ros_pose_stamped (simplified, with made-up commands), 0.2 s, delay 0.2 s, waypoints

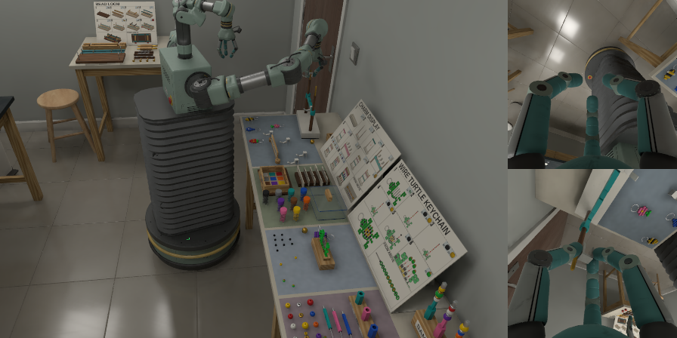R 597 -118 1071, 6 19 -98, -93 36 1, 12, tips 0 -24 148, 7 5 147, -7 5 147. L 328 319 1036, 0 0 -100, 76 -65 0, 32, tips 0 24 146, 21 -12 147, -21 -12 147. Base. Camera -359 -1689 1867, 32 73 -61, 93 -38 3
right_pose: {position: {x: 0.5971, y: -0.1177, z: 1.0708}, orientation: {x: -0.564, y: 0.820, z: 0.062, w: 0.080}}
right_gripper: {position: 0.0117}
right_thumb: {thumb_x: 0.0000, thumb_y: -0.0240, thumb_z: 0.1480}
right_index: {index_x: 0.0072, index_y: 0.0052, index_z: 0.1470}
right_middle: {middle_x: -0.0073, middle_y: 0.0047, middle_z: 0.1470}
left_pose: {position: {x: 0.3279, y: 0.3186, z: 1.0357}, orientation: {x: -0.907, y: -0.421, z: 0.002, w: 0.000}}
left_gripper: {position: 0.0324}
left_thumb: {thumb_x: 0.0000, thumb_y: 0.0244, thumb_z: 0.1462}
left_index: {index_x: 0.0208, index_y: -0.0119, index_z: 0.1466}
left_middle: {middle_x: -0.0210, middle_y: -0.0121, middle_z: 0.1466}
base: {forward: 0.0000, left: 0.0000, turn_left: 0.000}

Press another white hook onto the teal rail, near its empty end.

right_pose: {position: {x: 0.5971, y: -0.1177, z: 1.0008}, orientation: {x: -0.551, y: 0.828, z: 0.058, w: 0.083}}
right_gripper: {position: 0.0000}
right_thumb: {thumb_x: 0.0000, thumb_y: -0.0187, thumb_z: 0.1461}
right_index: {index_x: 0.0063, index_y: 0.0026, index_z: 0.1463}
right_middle: {middle_x: -0.0056, middle_y: 0.0012, middle_z: 0.1457}
left_pose: {position: {x: 0.3278, y: 0.3175, z: 1.0360}, orientation: {x: -0.907, y: -0.421, z: 0.001, w: 0.003}}
left_gripper: {position: 0.0331}
left_thumb: {thumb_x: 0.0000, thumb_y: 0.0240, thumb_z: 0.1465}
left_index: {index_x: 0.0206, index_y: -0.0118, index_z: 0.1462}
left_middle: {middle_x: -0.0208, middle_y: -0.0120, middle_z: 0.1469}
